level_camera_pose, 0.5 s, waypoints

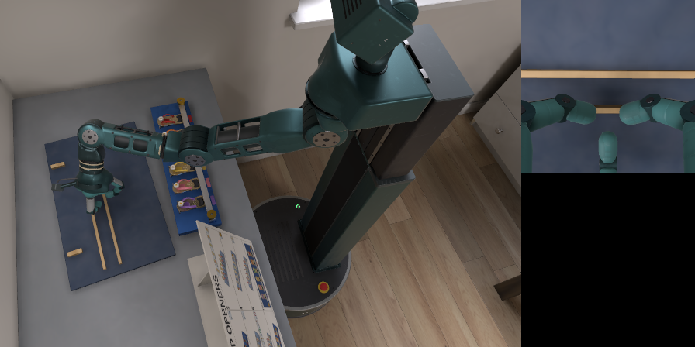R -377 1097 511, -6 100 -2, 13 3 99, 26, tips 0 -21 137, 18 11 136, -18 10 136. Base. Camera 1135, 7 87 49, 100 -9 0
R406774378494600498513503599026t500500500i500500500m500500500 B500500500

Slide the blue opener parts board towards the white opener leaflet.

R406782378493600497513504599017t500506499i496498500m504497500
